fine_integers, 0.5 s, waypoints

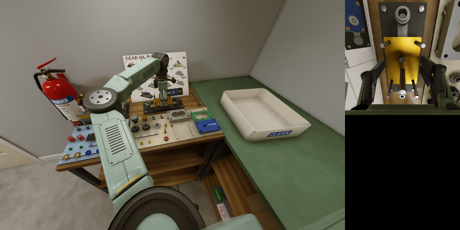R 834 -133 55, 0 0 -100, -100 6 0, 86. Camera 235 -23 511, 68 -20 -70, -28 -96 0
83445,-13277,5510,21490,-22875,-59,8579

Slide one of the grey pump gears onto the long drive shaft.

79920,-10414,12068,22710,-21705,23,8576
